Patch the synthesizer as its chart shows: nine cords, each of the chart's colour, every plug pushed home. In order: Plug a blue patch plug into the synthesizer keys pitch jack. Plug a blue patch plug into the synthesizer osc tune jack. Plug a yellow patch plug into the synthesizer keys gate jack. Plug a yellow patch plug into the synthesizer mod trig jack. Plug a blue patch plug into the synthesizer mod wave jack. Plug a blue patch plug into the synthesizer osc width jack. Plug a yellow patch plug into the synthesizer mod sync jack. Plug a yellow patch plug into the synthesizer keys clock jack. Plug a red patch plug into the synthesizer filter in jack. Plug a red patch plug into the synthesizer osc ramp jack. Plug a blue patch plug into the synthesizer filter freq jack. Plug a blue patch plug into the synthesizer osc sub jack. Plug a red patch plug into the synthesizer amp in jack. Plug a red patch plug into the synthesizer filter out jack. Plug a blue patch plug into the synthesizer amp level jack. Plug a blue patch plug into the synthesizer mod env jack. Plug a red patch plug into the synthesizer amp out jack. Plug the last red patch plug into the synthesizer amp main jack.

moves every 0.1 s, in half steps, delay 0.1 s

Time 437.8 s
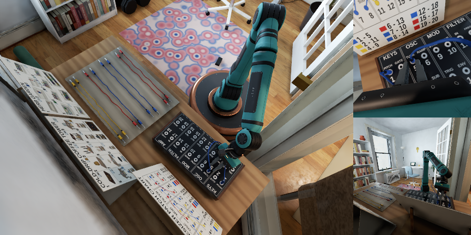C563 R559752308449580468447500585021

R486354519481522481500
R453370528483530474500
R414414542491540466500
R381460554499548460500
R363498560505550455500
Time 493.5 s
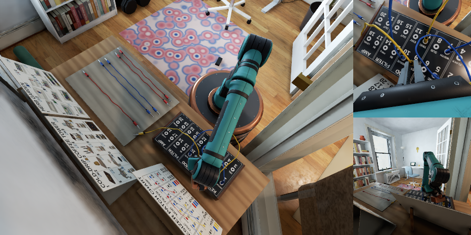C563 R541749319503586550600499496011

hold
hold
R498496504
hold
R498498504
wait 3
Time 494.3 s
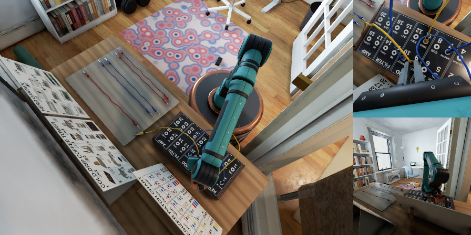C563 R541749319503586550600499496011

hold
R500502504502500502500
R498508504504500502500
R498510504
R500510502
R500510502
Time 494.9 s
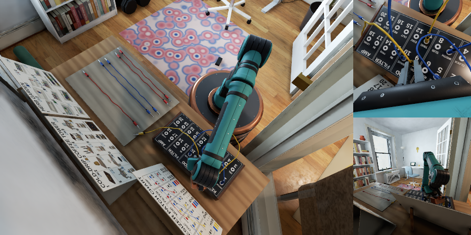C563 R541750320502585552600500496011

R500514502
R500520502
R500528502
R500540502
R500550502
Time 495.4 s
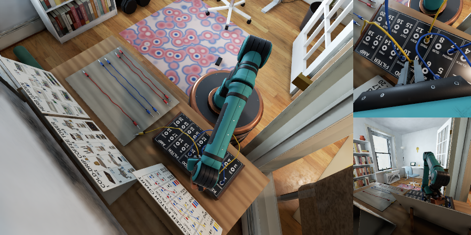C563 R541752320502585553600500496012

R500556502
R500556502
R500544502
hold
hold
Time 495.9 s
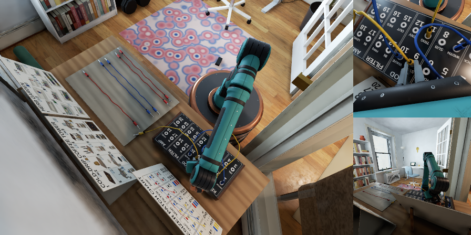C563 R541761319502585553600500496011

R500496504
R500490504
R500482504
R500480504
hold
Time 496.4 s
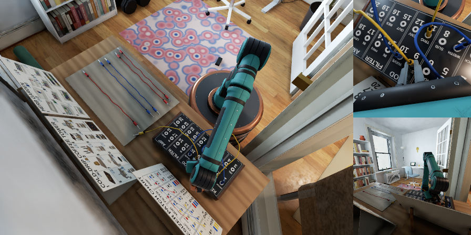C563 R541760319502585552600500496011

hold
hold
hold
R500496504500500500510
R500496504500500500507
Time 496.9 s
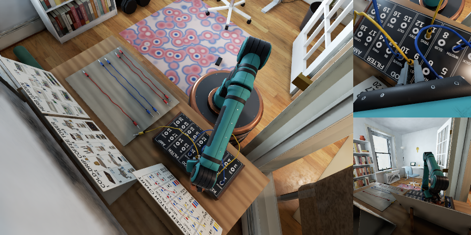C563 R541759320502586552600500496017

hold
hold
R500496500
R500488500
R500480500
R500474500
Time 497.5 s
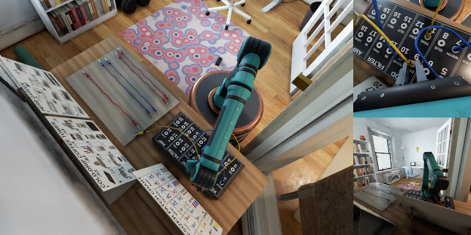C563 R541758320502585552600500496018

R500474502
R500480502
R500490502
hold
R500498502500500500482
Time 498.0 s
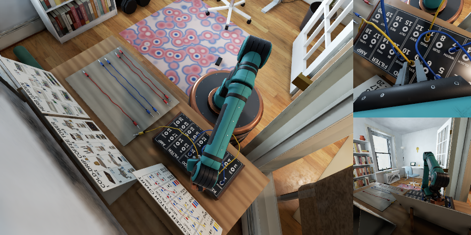C563 R541754319502585552600500496018

hold
hold
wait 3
R500506502
R500514502
R500522502
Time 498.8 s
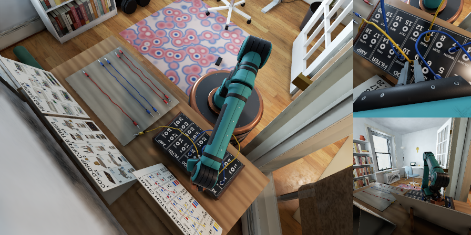C563 R541754319502585552600500496011

R500526502
R500526502
R500526504
R500528504
R500522504
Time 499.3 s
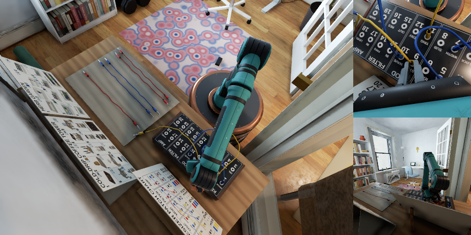C563 R541759319502585553600500496011

R500516504
hold
hold
R500512504
R500504504
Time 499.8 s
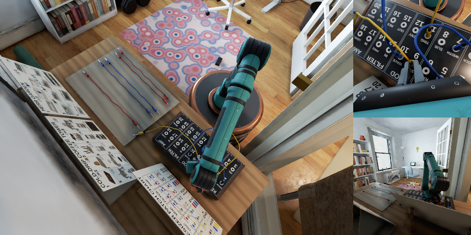C563 R541759319502585553600500496011

R500496504
hold
hold
hold
R500496504500500500510
R500496504500500500507
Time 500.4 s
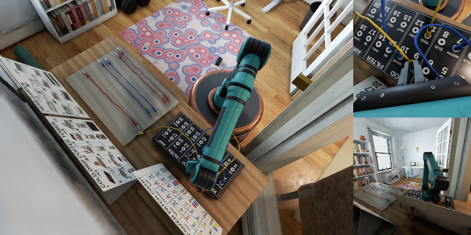C563 R541759319502585552600500496017

hold
R500496502
R500492498
R500482494
R499462484498500502500
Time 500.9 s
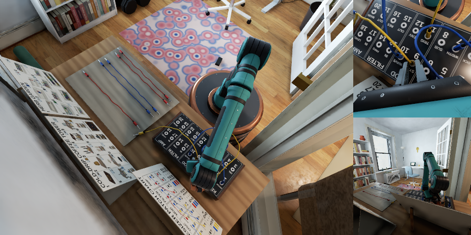C563 R541758319502585552600500496018

R499438474496502504500
R497406472485506513506
R489376480469514523500
R464370508456530537500
R425396538448548545500
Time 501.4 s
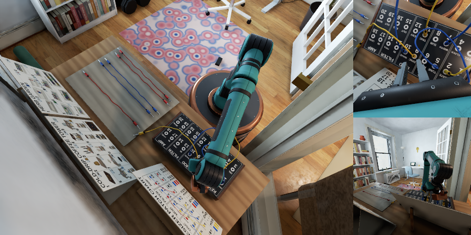C563 R538737314494592538598512486024

R388436564446564548500
R367472581449572545500
R361500589454574541503
R360522591458572535500
R362538589460570533500
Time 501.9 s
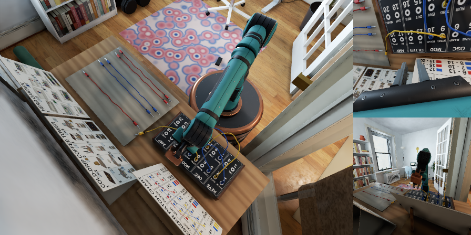C563 R514730329477597512573526437027

R365552588462568529500
R372564585463566524500
R378572583466562522500
R388580576469558519500
R399586569474550514500
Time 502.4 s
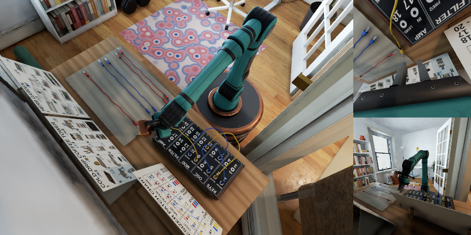C563 R482745349461592500523510403027

R417590557479540510500
R435592543487532504500
R455582530494522501500
R471564519496514500500
R486538512498508500500
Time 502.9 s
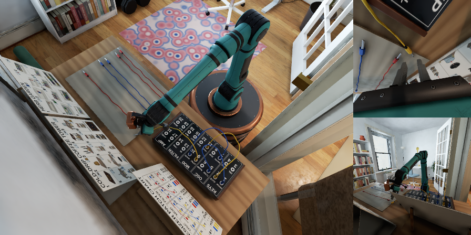C563 R468763358458591501499500400027

R496518506
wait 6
R502496500
hold
hold
R508508500500480500500
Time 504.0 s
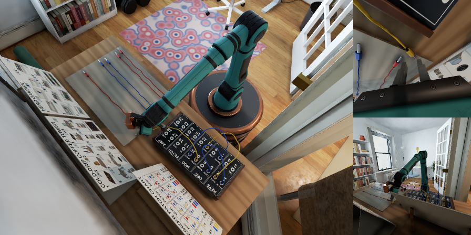C563 R467766358458591501498500400027

R514520502500462502500
R516532502498454504500
R514540503498458506500
R510536502499474504500
R506526501500488502473
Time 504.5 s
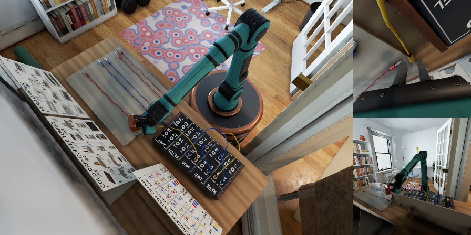C563 R469772359457590489524500403027

R504512501
hold
R502498501
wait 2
R502488501
R502474501
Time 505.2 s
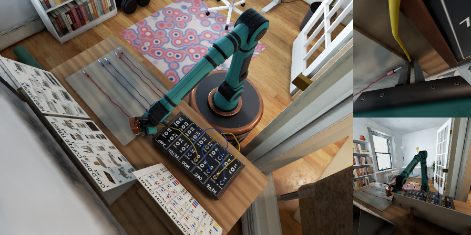C563 R470775359457590488527500404011

R507444498499498502500
R514416495498496506500
R525384490497492512500
R537364486496488515500
R550352480497484516500
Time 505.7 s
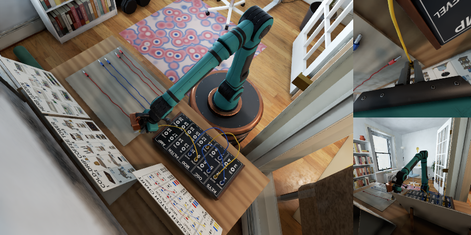C563 R472759357454587486530500405011

R562356476499480515500
R576366470508472513500
R589378464517464511500
R606394457529456508500
R617408452535450507500
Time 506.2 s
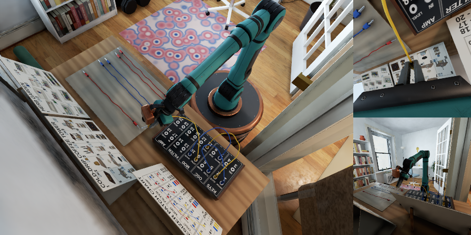C563 R486731352448583480546507411011

R624420449541446506500
R629428448544444505500
R632434446546444503500
R636440446548442502500
R637448446551442501500
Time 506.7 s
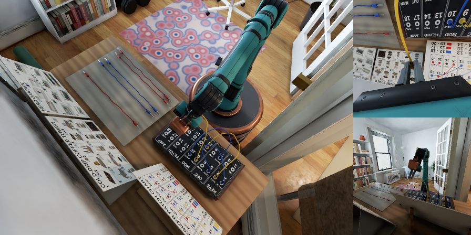C563 R516711339451586487577536448011

R639456445553440499500
R640466445555440500500
R643476446556442498500
R643484445558442497500
R644492445562444497500
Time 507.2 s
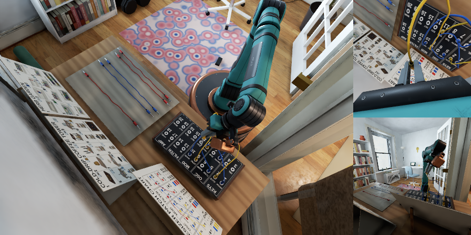C563 R544703328453588500588547499011

R638504447563446498500
R629518452563452497500
R600548464560462497500
R568578476555474496500
R534598489548486497500
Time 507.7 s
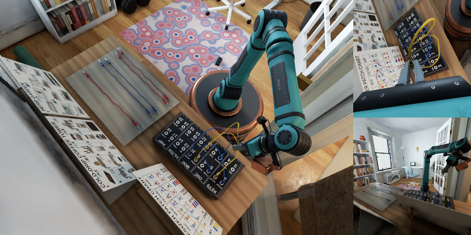C563 R575707316449583524577531556011

R514604498541494496500
R503604503537498497500
R500602506534498497500
R500600506531498498500
R500594506528498498500
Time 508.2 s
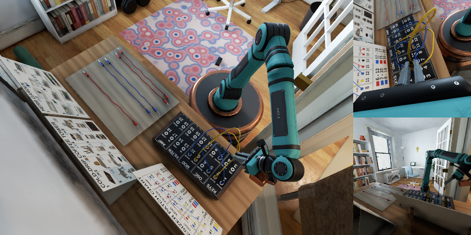C563 R578731315449573546574510566011

R500582503518498498500
R500568503510500498500
R500546503
R500530503
R500514503500500500500
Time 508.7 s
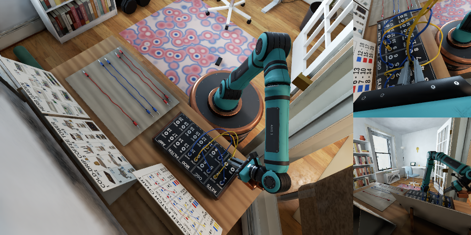C563 R578747316450568554574502567011

R500504503
hold
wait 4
R497498503
hold
hold
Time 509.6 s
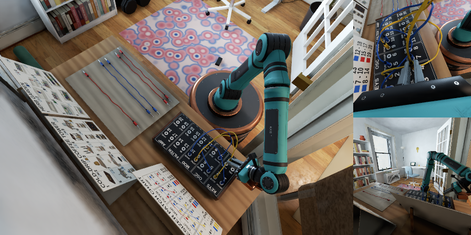C563 R578749316449568554574502567011

hold
R499498504507500507500
R499502507516500512500
R497508506519500515500
R499512504518500513500
R499514504512500511500
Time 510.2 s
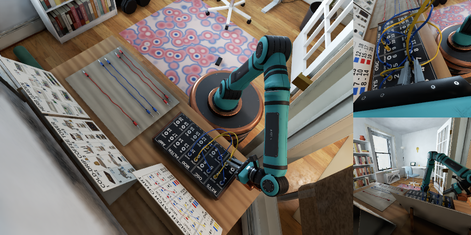C563 R578750316445559559574501568011

R500518503506500505500
R500516503
R500514503
hold
R499502504
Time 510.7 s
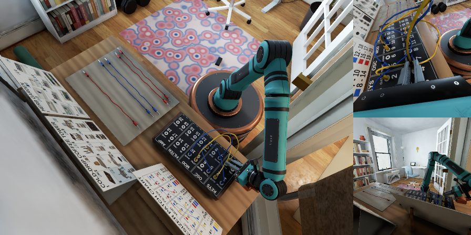C563 R578754316443555561574501568011

hold
hold
hold
R499508504
R499516504
R499524504
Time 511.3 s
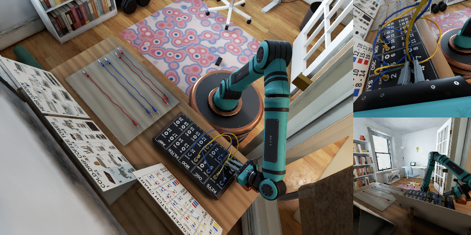C563 R578754316443555561574501568011

R499526504
R500526506
R500532506
R500528506
hold
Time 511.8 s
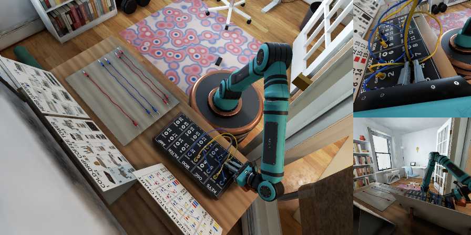C563 R578759316442554562573501568011

R499510504
R499508504
R499500504
R500494506
R500492506
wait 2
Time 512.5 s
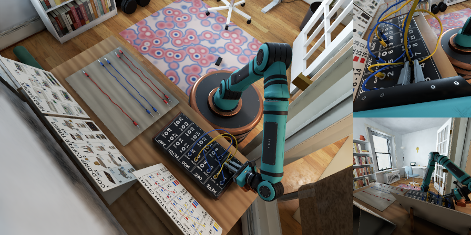C563 R578759316443555561573501568011

R500492506500500500510
R500492506500500500507
hold
hold
R503494497
